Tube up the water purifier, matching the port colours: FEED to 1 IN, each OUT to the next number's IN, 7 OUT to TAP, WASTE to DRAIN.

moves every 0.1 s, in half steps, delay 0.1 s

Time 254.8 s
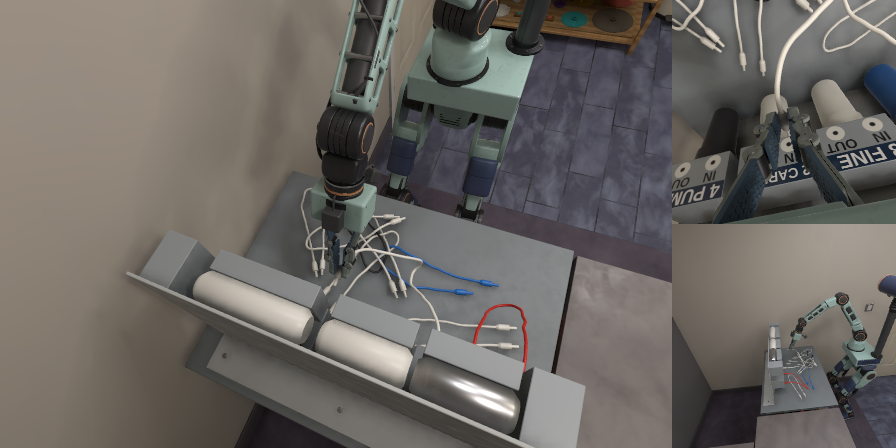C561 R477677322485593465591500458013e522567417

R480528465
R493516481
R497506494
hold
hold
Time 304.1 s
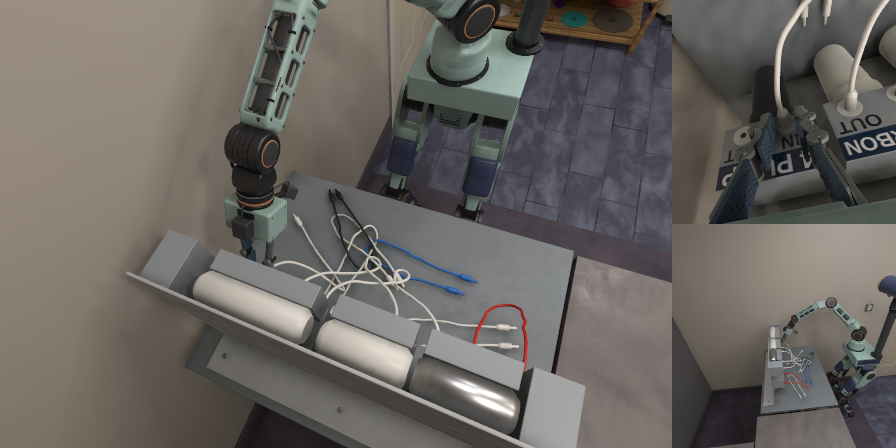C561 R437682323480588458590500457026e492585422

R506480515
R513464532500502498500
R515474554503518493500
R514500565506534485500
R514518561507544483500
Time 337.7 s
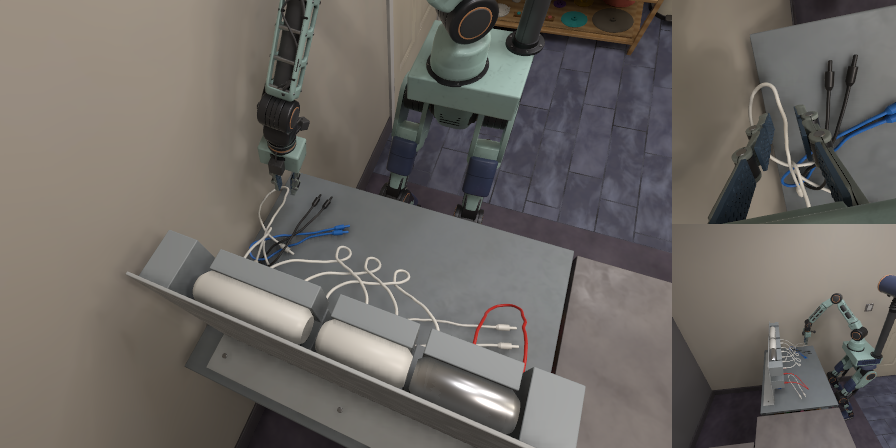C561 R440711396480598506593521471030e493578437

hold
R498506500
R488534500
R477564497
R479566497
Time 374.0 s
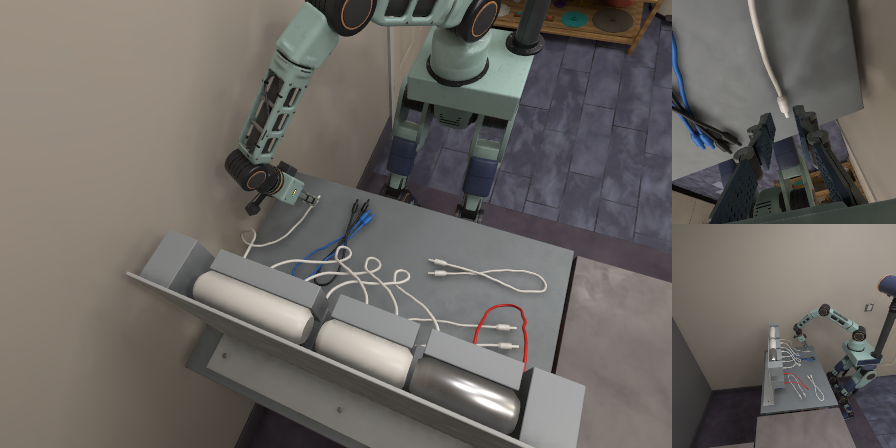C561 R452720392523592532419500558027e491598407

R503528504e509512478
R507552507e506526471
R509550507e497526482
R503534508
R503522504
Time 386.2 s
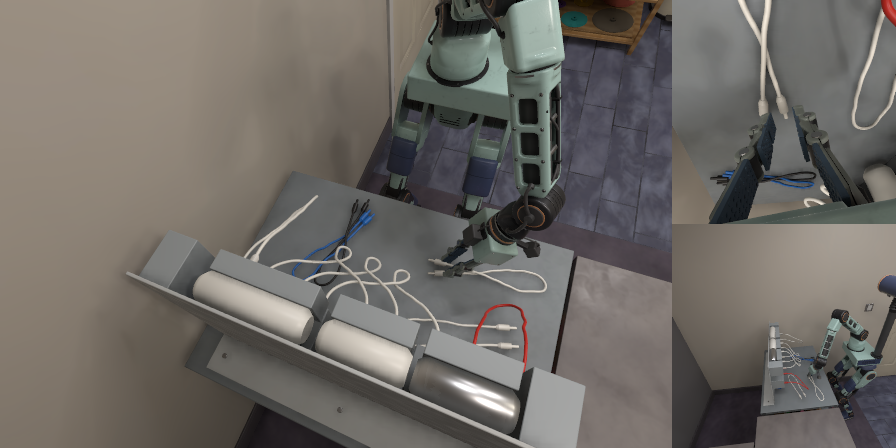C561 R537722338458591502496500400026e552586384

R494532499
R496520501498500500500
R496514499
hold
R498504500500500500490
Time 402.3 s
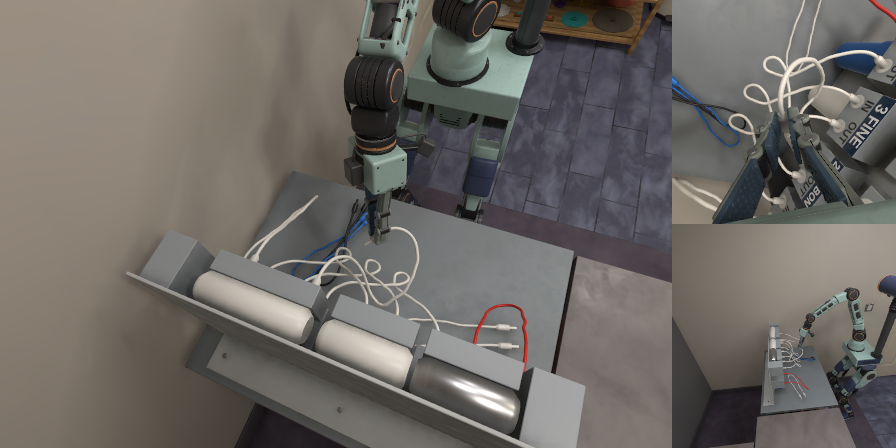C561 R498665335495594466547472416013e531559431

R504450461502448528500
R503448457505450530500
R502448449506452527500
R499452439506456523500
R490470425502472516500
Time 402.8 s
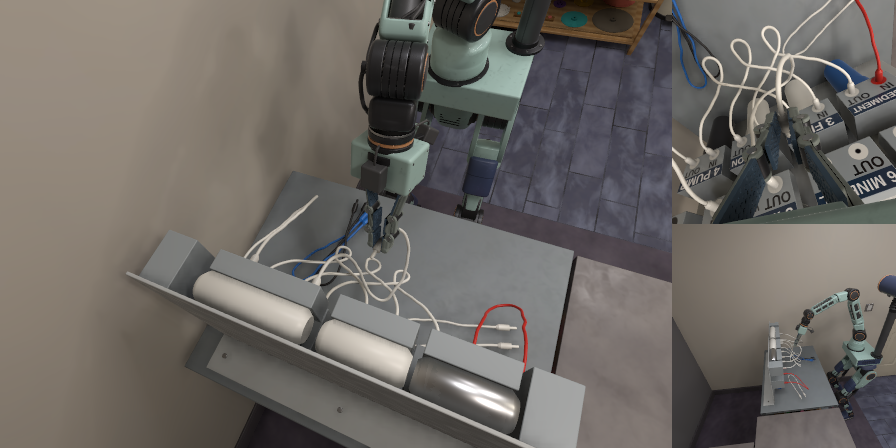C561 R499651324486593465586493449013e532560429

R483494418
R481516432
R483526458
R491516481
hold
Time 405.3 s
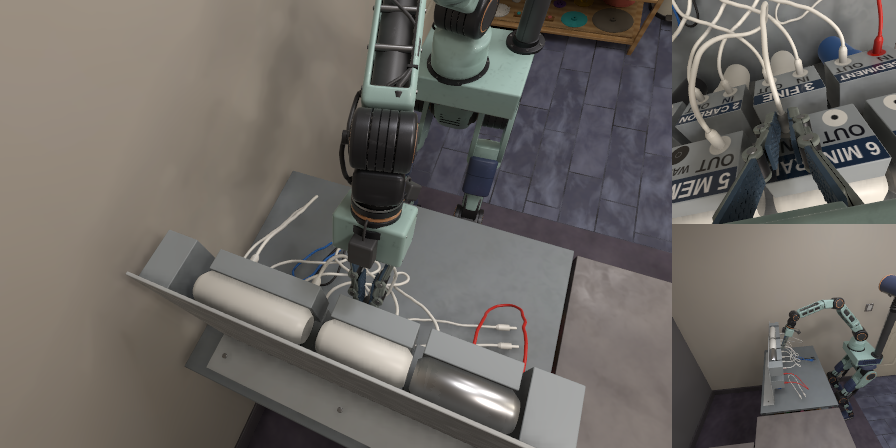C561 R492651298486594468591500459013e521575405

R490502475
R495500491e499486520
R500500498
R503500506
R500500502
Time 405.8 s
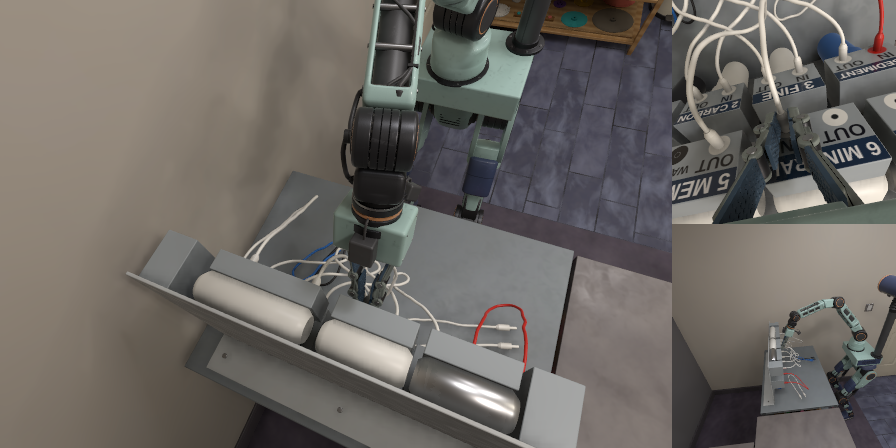C561 R492651298485593466591500459012e521573407

R500500498500500500513
hold
hold
R498500498
hold
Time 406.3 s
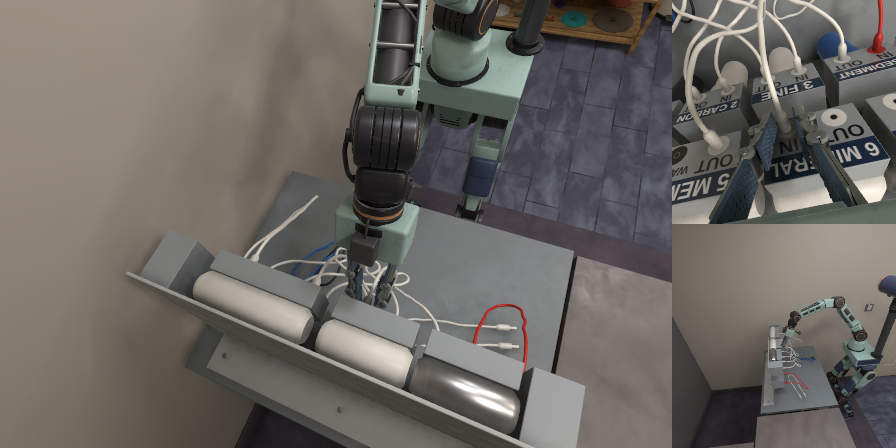C561 R492651298485592465591500459025e521573408

hold
R507476509
R523456521500498502500
R560460533503490504500
R591480536507480507500
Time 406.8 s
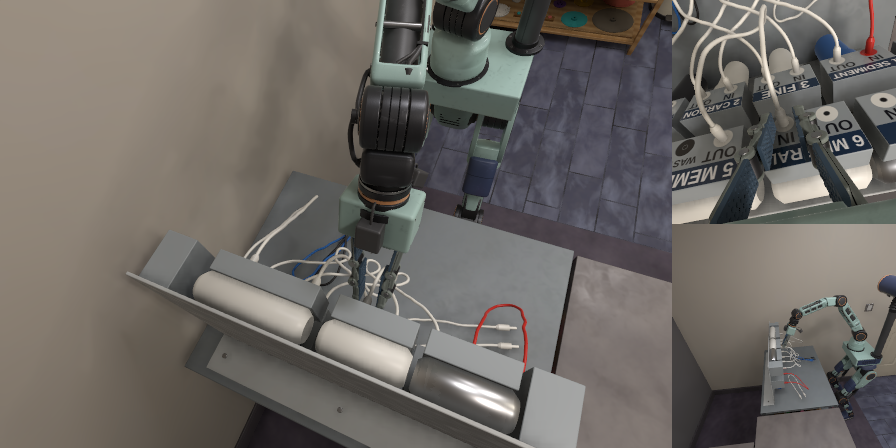C561 R496645301484592465592501461026e523570410

R605498534512472512500
R606508530516466514487
R601516527516462514500
R597520525518460513500
R597520525518458513500
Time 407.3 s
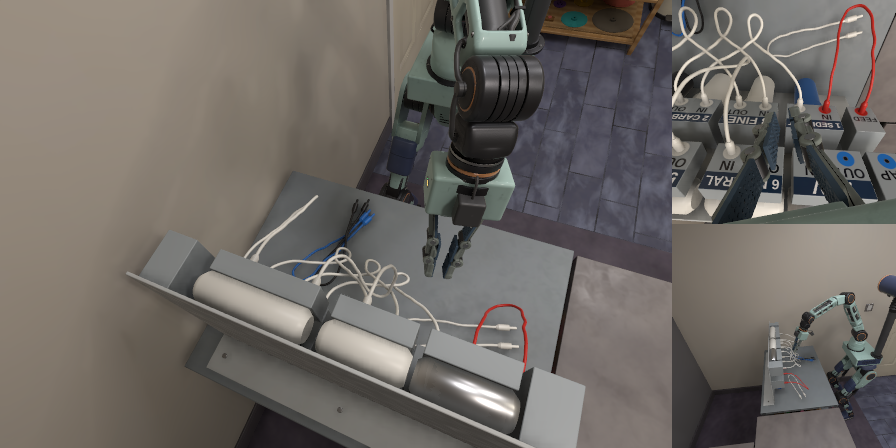C561 R523647310483594471598515491012e534564416

R595522524518458511500
R593522524520456511500
R592524520520454511500e510510476
R590530518520454509500e508514470
R585536515520456509500e511518464
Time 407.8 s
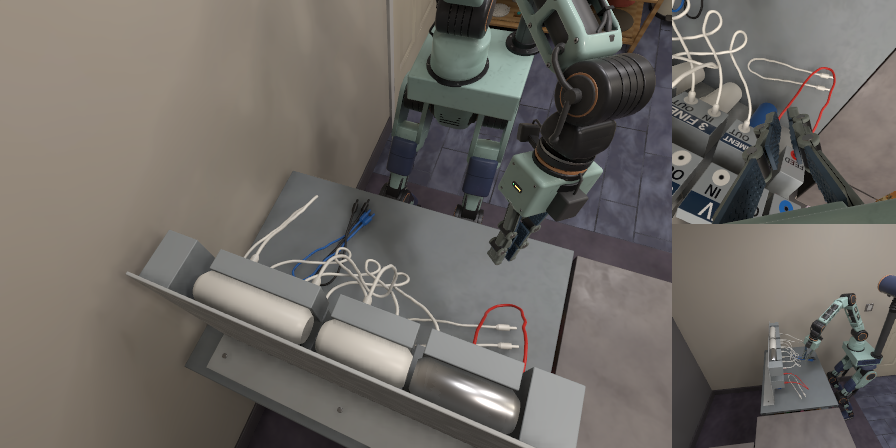C561 R547652316482596480592524531013e539564413

R582546509520456509500
R575556502519456507494
R564568494519454505500
R548578486519456505500
R533588477519456503500
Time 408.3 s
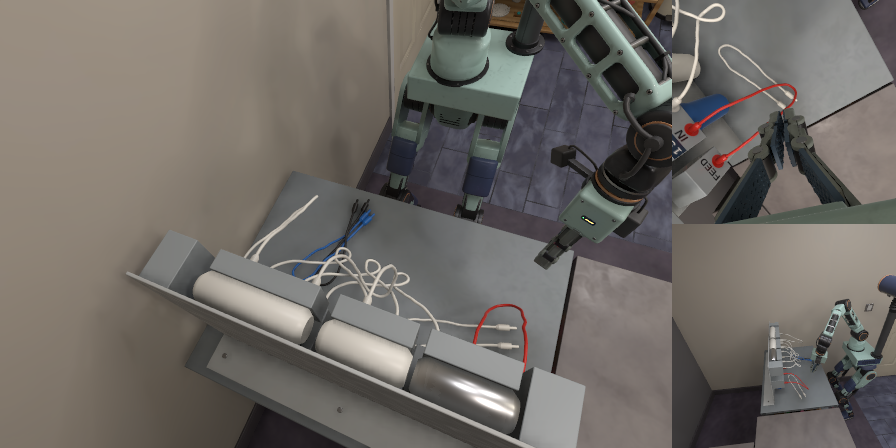C561 R570668317480598491565520574003e543572399

R517594469517456503500
R505596467516456501500
R501596465516460501500
R497602466514462500500e499584441
R495606468512464500500e498586448
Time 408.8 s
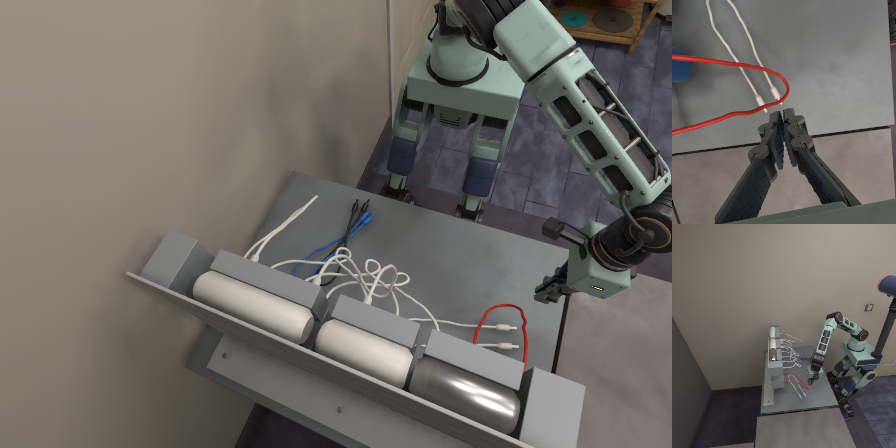C561 R573694308480598500530506595003e545591380

R492600477508474501500
R494588485504486499500
R495570491
R495552497
R498526500498500500500
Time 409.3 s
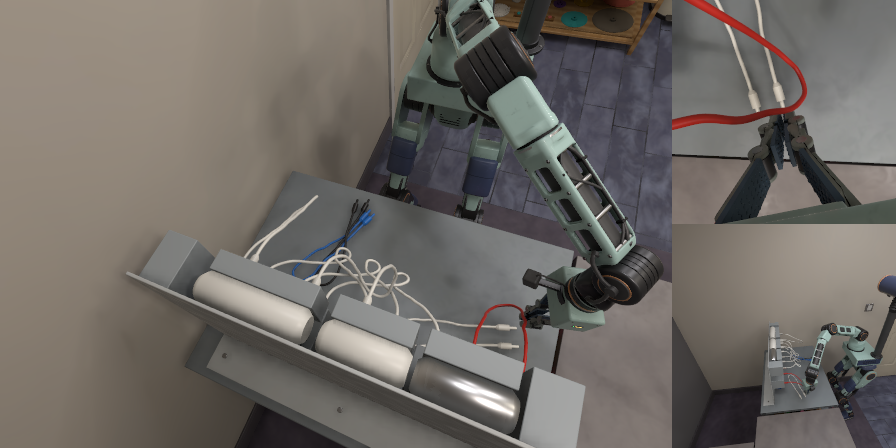C561 R571718304479598503513499599003e546610370

hold
hold
hold
R500498500500500500510
hold
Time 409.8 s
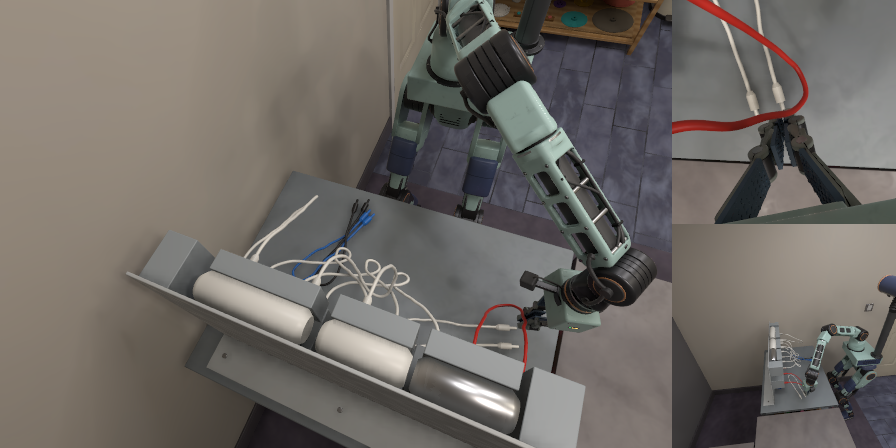C561 R571720304479598503513500599003e546612370

hold
hold
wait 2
R497526496
R493550497
R494552499
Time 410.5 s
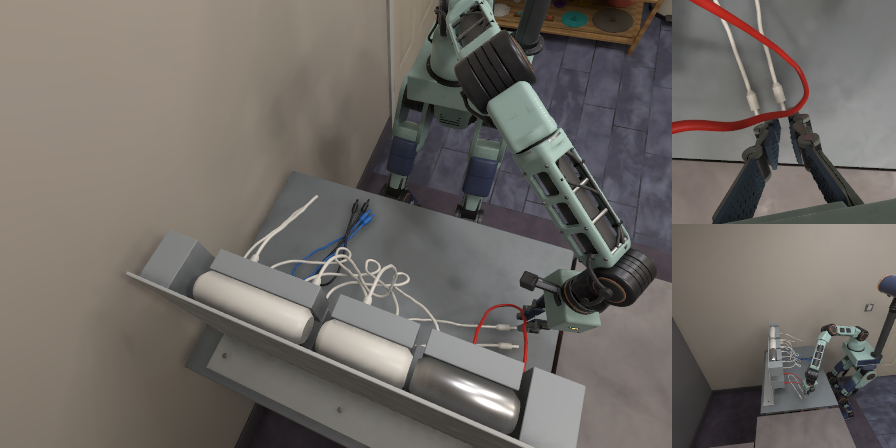C561 R571720304479598503513500599013e546613369

R496536499
R498526500
R498518500
R500508500
R500506500500500500493
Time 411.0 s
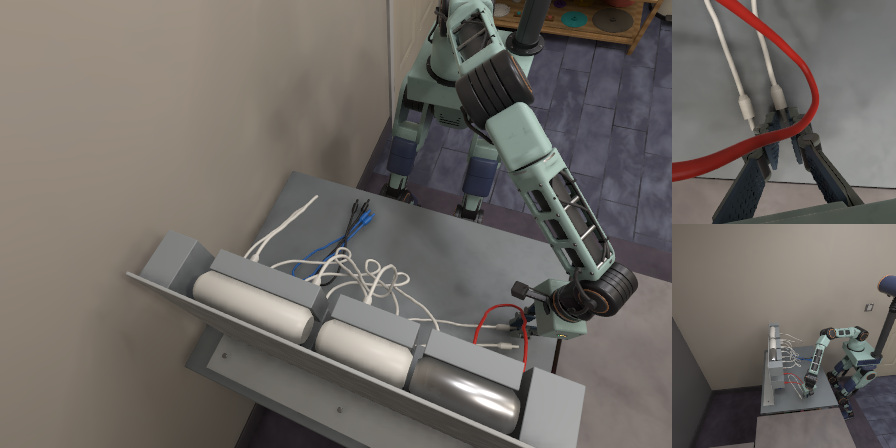C561 R570731303479598503513500599013e547618367

hold
hold
hold
hold
hold
R504490514
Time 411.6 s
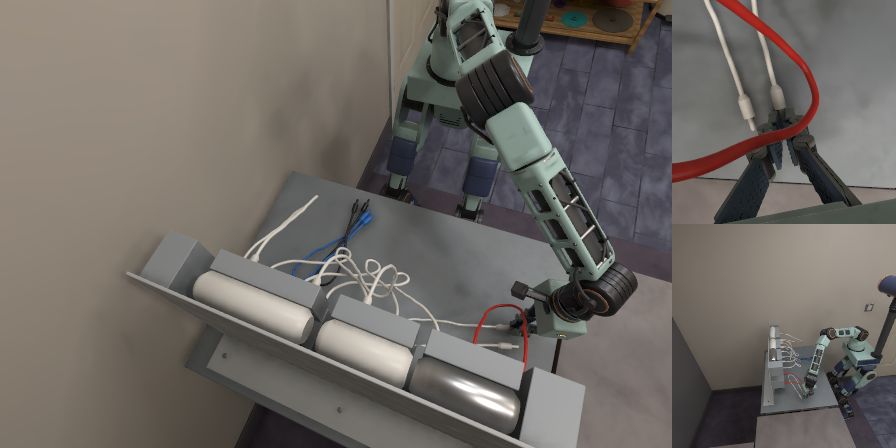C561 R570731303479598503513500599006e547619367

R511480531
R520478552e488456516
R529488568
R530496576
R532500578
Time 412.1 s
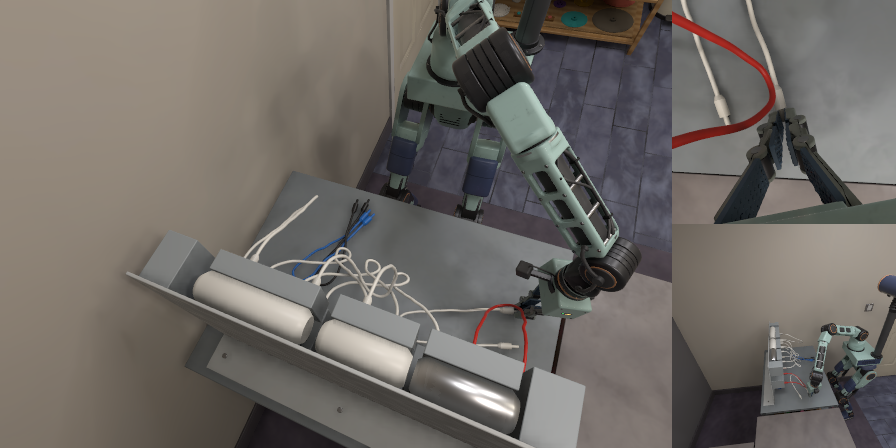C561 R574728314479598502513501599006e545610370

R529502570
R524506561
R517514542
R510522523502500500518
R503516508
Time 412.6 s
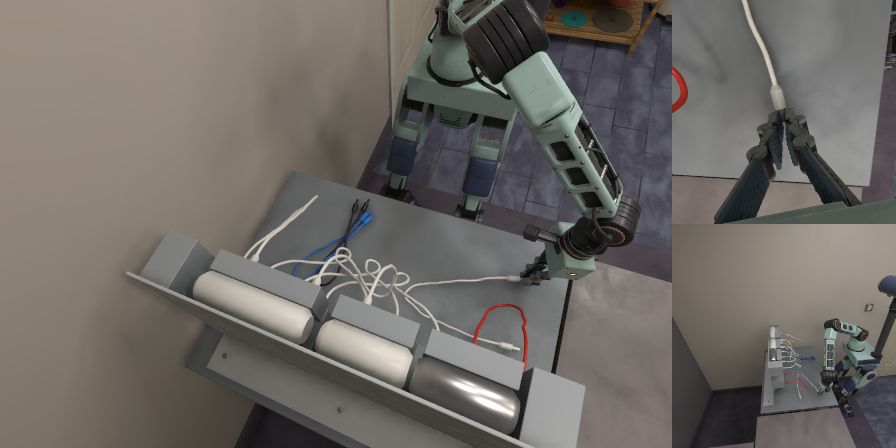C561 R581729331479598502513501599006e548602374

hold
R500502502
hold
hold
hold
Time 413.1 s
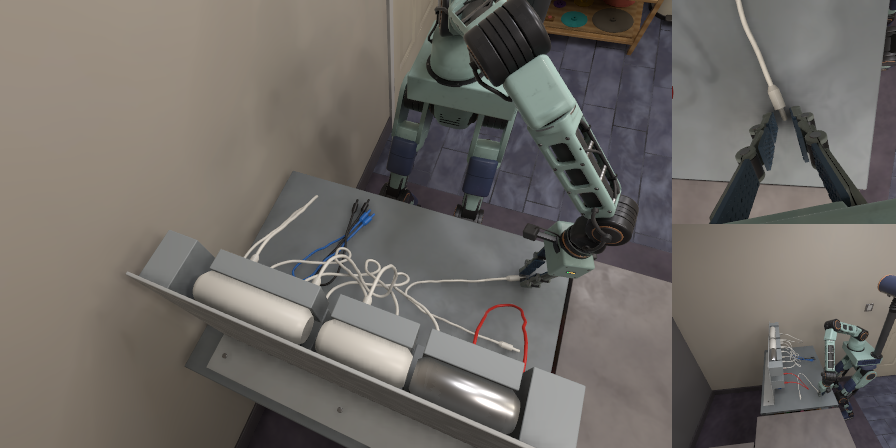C561 R582731332479598503513500599023e549602374

hold
R502480500
R506456499
R506442499e489470518
R504446499
R502468498
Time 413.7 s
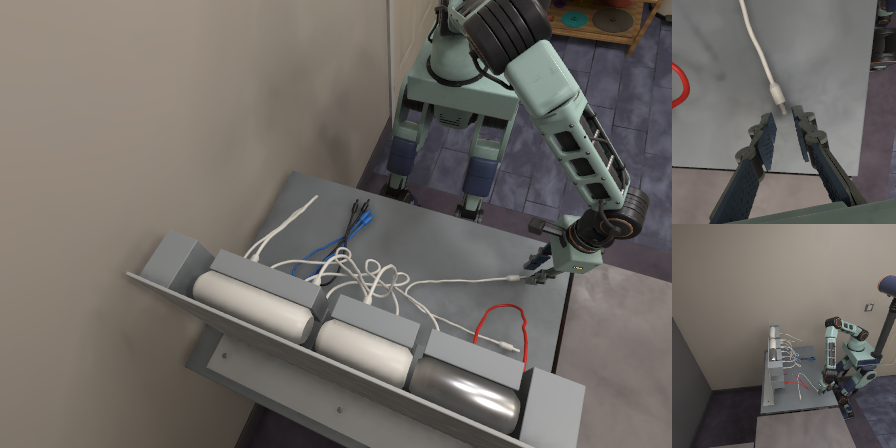C561 R582725332479598503513500599024e548598376

R502490500
hold
hold
R484486500500500500503
R468476501499500496500
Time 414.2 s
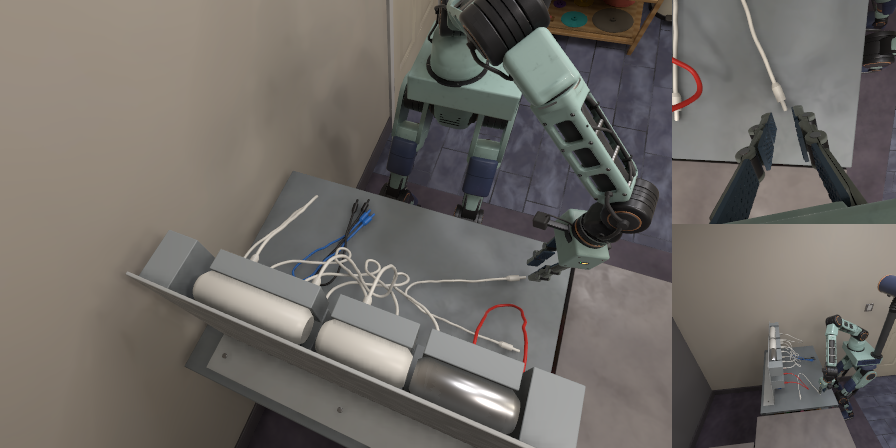C561 R583719332479598503513500599024e547596377

R460482502501496478500
R460494502500490460500
R462500502498488450500
R468502503498488448500
R474508502496490450500
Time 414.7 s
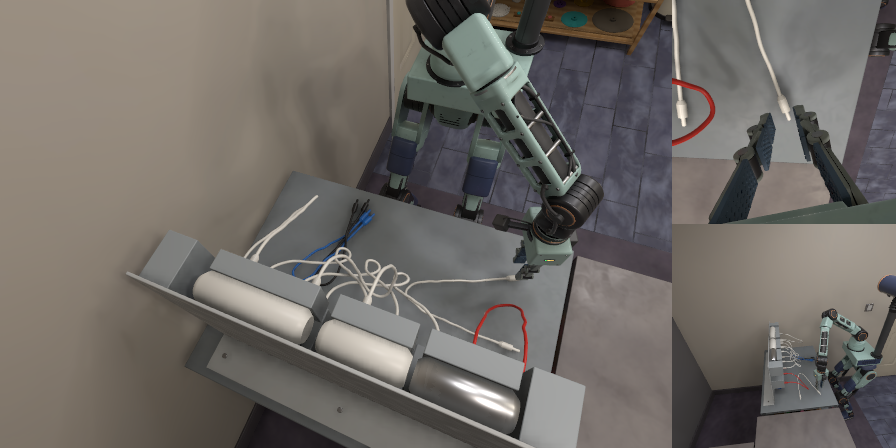C561 R574715333499600502508498600027e525592385

R480512501495492456500
R492520499497494470500e418564519
R500524498500496484500
R504518499499498492500
hold
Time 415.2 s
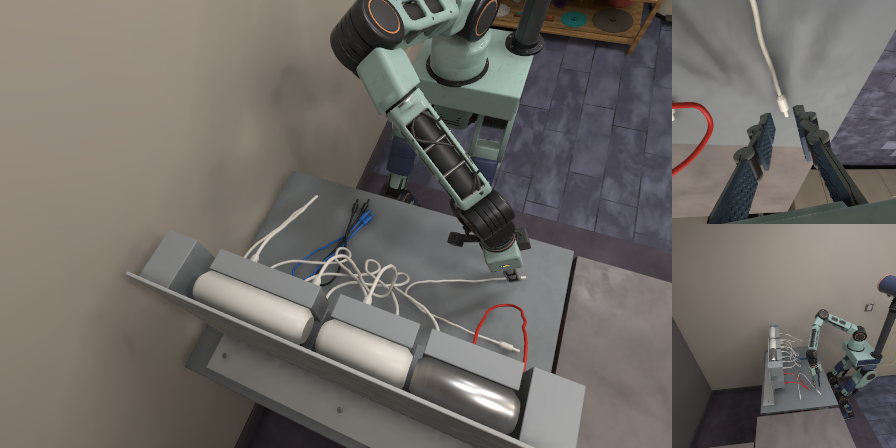C561 R569719333537593501499500600027e499606392

hold
hold
R506528499500502500500
R512552496
R512550496
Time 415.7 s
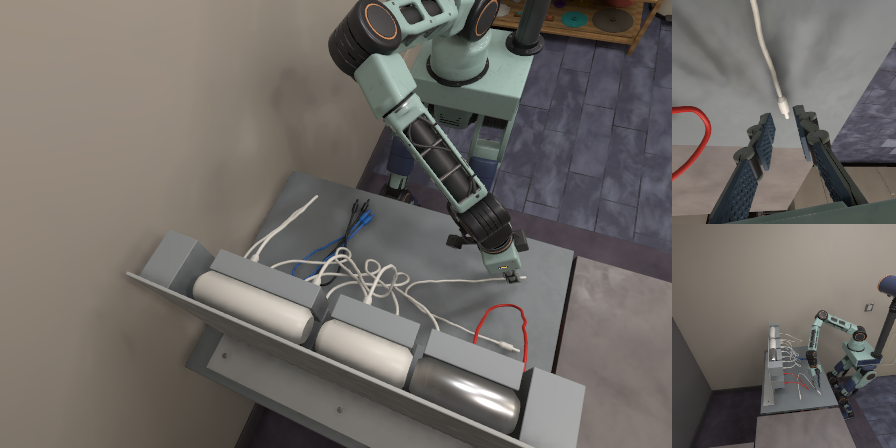C561 R570722333538592500500500600027e499608391

R506534499
R504522501
R502514500500500500500
R502508500500500500497
R502508500500500500490
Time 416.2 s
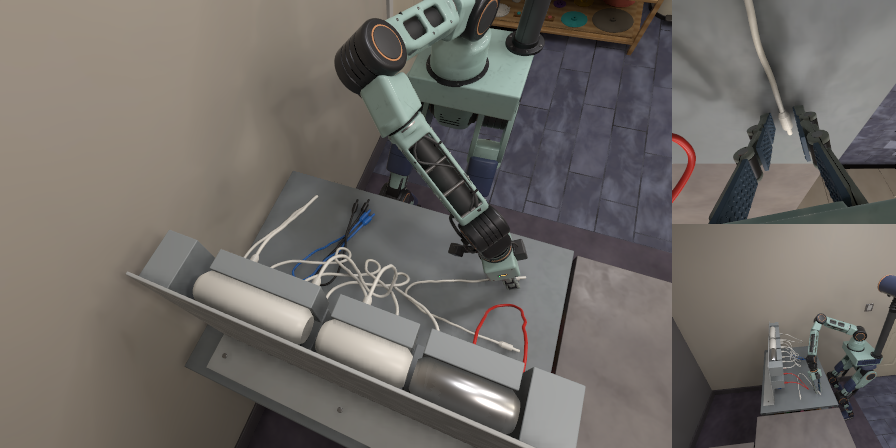C561 R572731333538592500500500600027e501613387

R502508500500500500490
R502508500500500500478
hold
hold
hold
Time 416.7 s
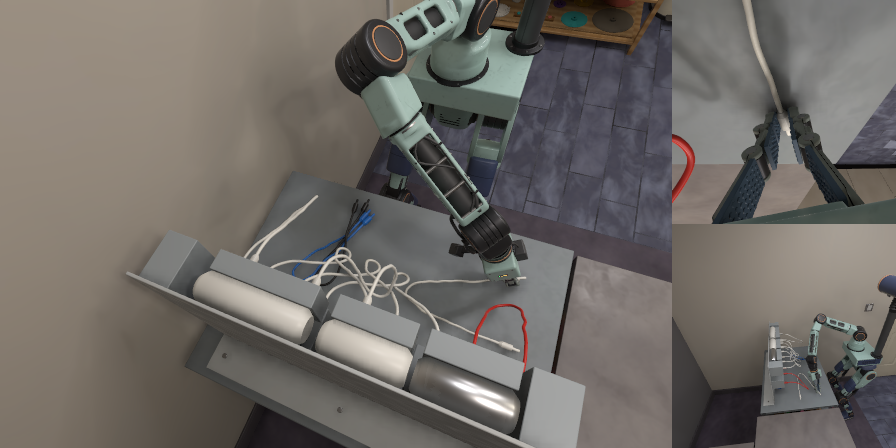C561 R572731333538592500500500600013e501613387

hold
hold
R494480501
R486450502
R474418512500502500500
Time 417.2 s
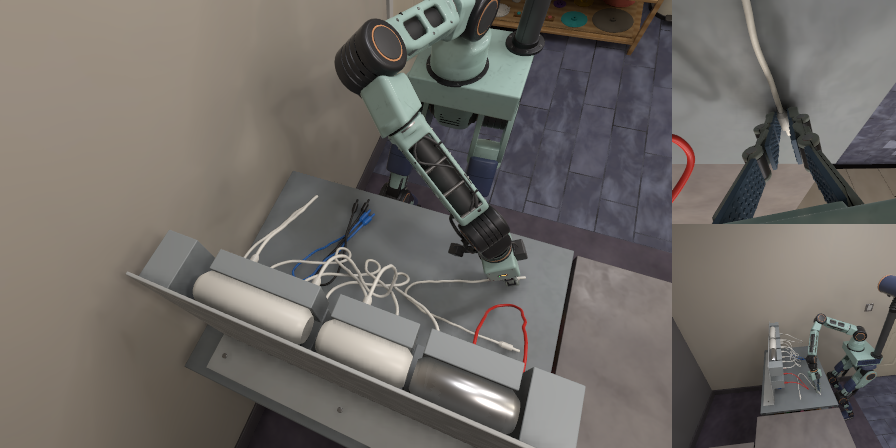C561 R571730333538592500500500600012e500612388

R461404522502506500500
R452410532505518503500
R449422538507532507500e497420573
R446430545510542511500e510416577
R445438547510546511500
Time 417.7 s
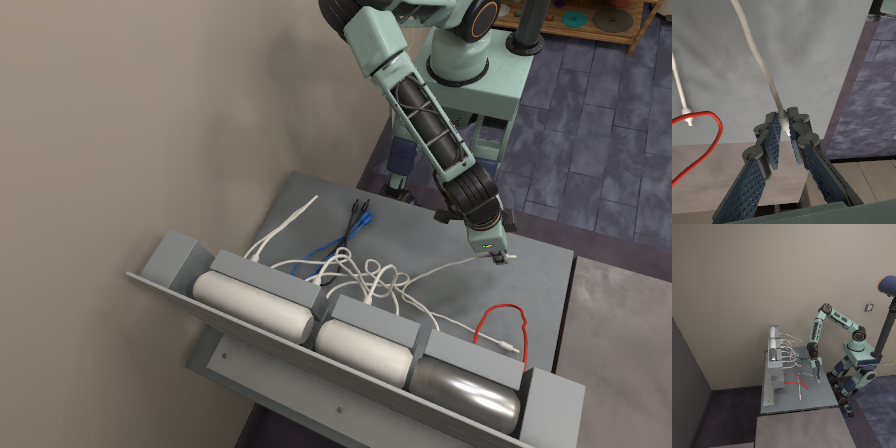C561 R561707339535594496515499599012e497593404

R446446545507548509500
R446450545505548509500
R448450545505548507500
R448452543503550508500
R451450536501550508500
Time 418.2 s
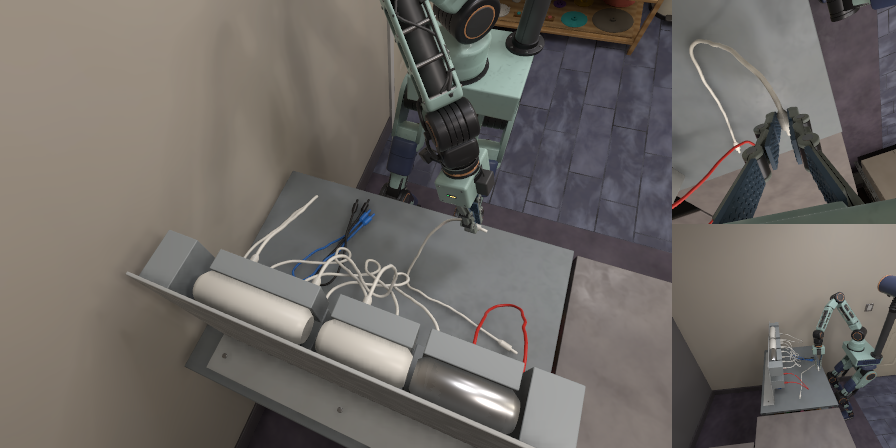C561 R547692351524596489553496585012e507571427

R452446528501550508500
R453442513501550506500
R457438499499552504500
R466436479496550503500
R476438461494550503500
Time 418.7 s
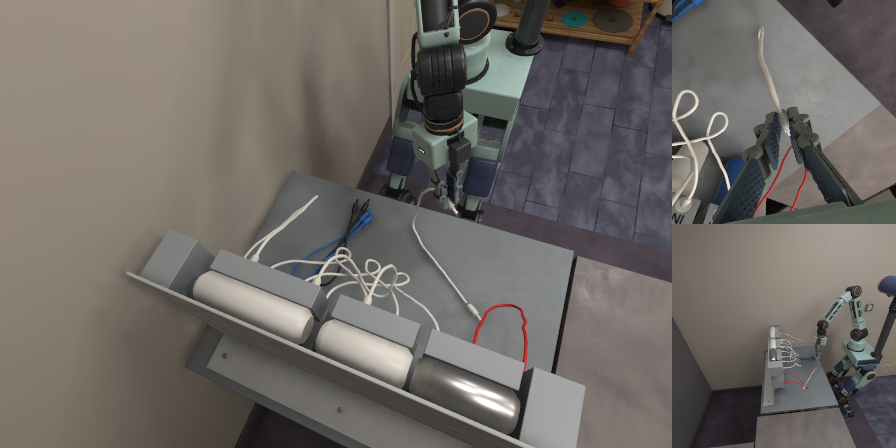C561 R533676357509597479589501545012e528558444

R485444446494550503500
R494448436492550503500
R499454429490548502500
R502458425488548500500
R504456420488548498500
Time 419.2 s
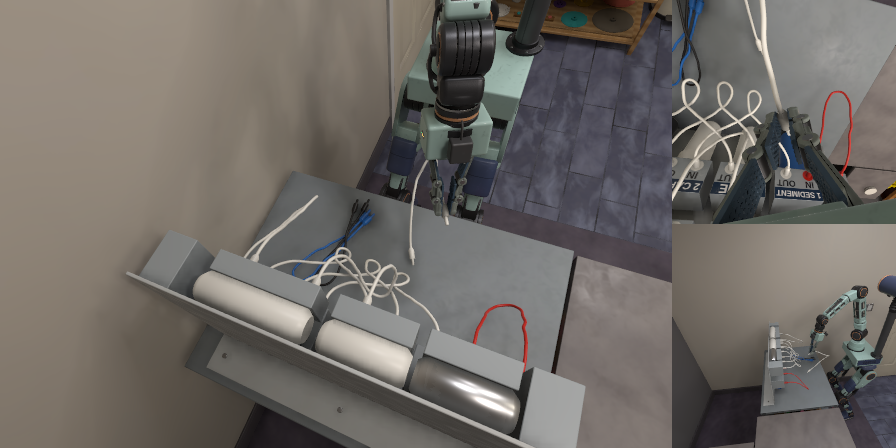C561 R529660343496596472600504499012e538556441

R505454414486546498500
R504454410488540498500
R504456406490532498500
R500464397492518499500
R495474391e463546409
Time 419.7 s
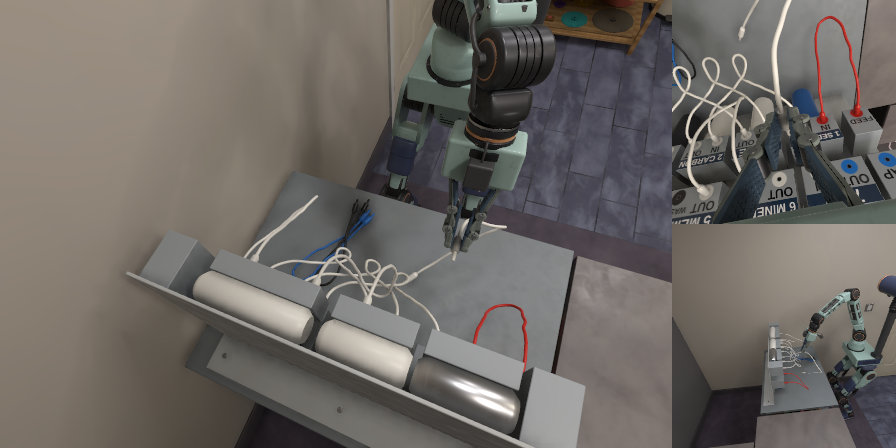C561 R530648319485593466592501461012e532560427

R488496399
R482516412498500500500
R482526438
R484526460
R491516481
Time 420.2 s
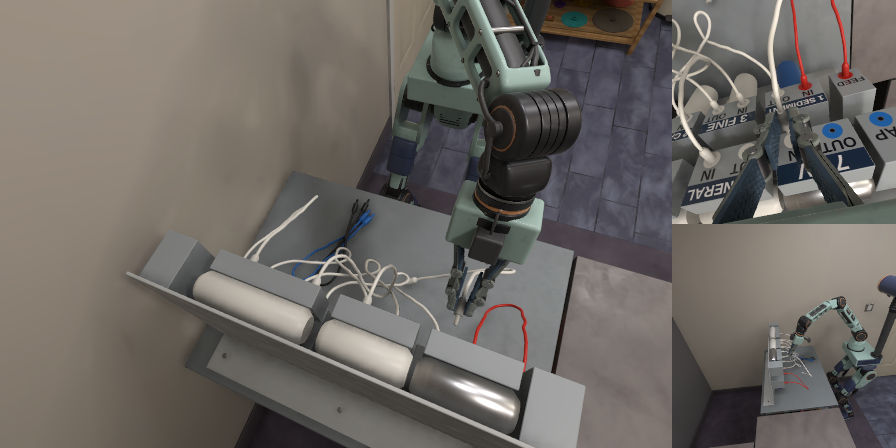C561 R527647295484593466591500458012e525574404

hold
hold
hold
hold
hold
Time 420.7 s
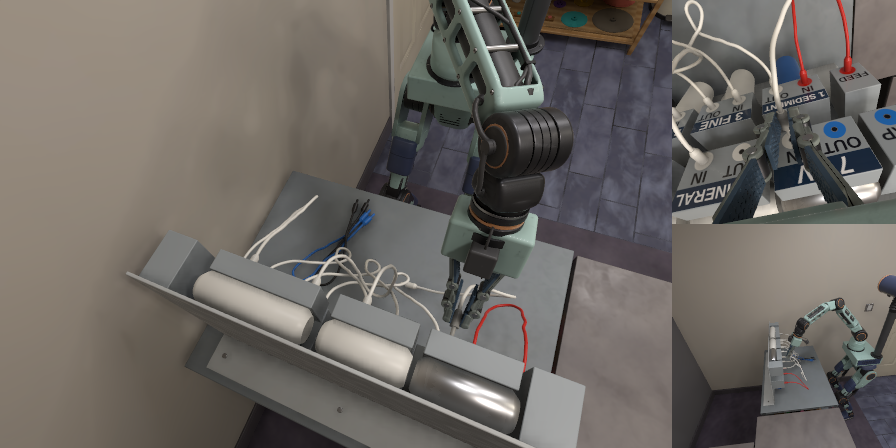C561 R526650292484592465591500458012e525575402

hold
hold
hold
hold
hold
